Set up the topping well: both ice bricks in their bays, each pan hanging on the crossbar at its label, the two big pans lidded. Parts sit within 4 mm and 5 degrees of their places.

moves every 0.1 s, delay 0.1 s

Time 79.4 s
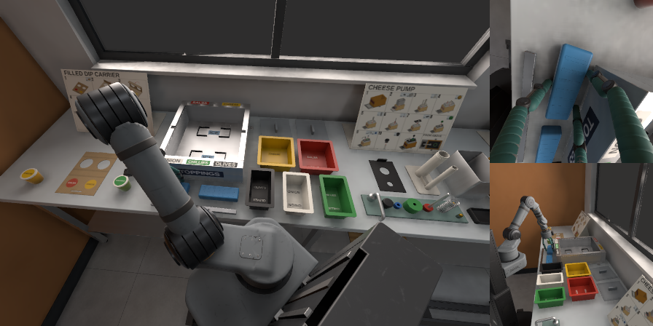C552 R422679363503598520421490560083e442557322 E458552

R500500500500500500490
R500500500500500500490
hold
hold
R500487500
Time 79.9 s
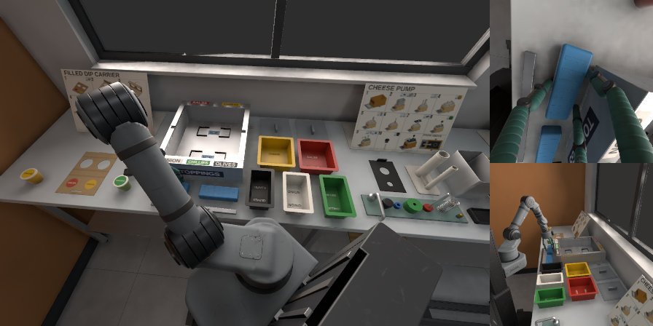C552 R423679362503598520421490560082e442557322 E458552

R500472500
R500459500
R500451500
R500449501
R501454504
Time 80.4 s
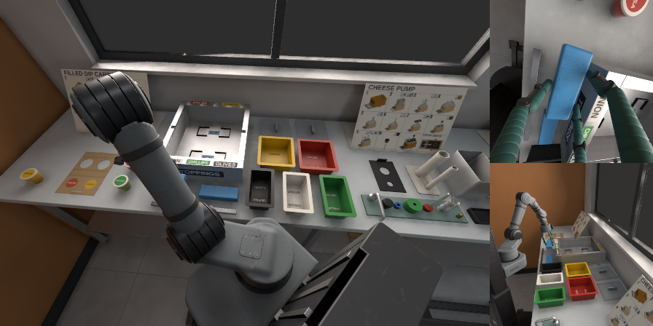C552 R423660362503598521421489560082e449549315 E458552

R506465514
R511475526
R516487538
R520495545500499500500
R522500548
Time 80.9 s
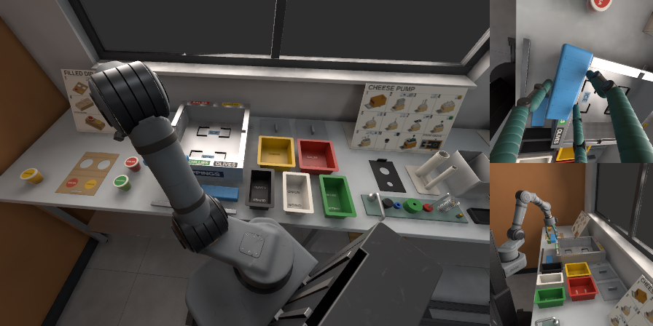C552 R428646375503598520421490560082e457546316 E458552

R522500549
R522500548
R521501547501499501500
R521504547
R521508547500499501500
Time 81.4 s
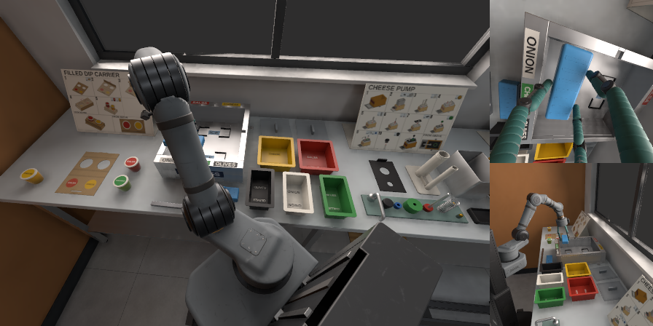C552 R440647401503598520420490559082e461550335 E458552

R521513547
R521516546
R521517545
R520516544501499501500
R520517545
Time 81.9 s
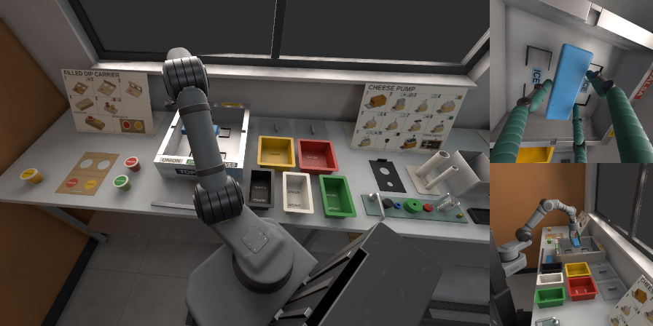C552 R452655426502598519419491558082e467561357 E458552

R519518545
R517522540
R513525531
R507524518502499500500
R502520507
